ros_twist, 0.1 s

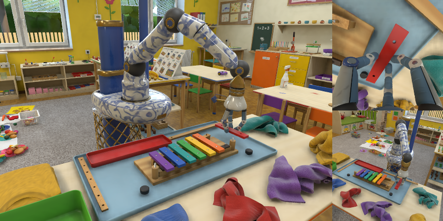R 561 150 61, 0 -1 -100, 17 99 -1, 25, tips 0 -32 147, 14 9 145, -9 8 147. Base. Camera 1041 -669 466, -70 63 -34, 67 74 1

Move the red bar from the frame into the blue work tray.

twist: {linear: {x: -0.001, y: 0.006, z: -0.085}, angular: {x: 0.00, y: 0.00, z: 0.00}}
gripper: {position: 0.010}
thumb: {thumb_x: 0.000, thumb_y: 0.000, thumb_z: 0.000}
index: {index_x: 0.000, index_y: 0.000, index_z: 0.000}
middle: {middle_x: 0.000, middle_y: 0.000, middle_z: 0.000}
cmd_vel: {linear: {x: 0.000, y: 0.000}, angular: {z: 0.00}}
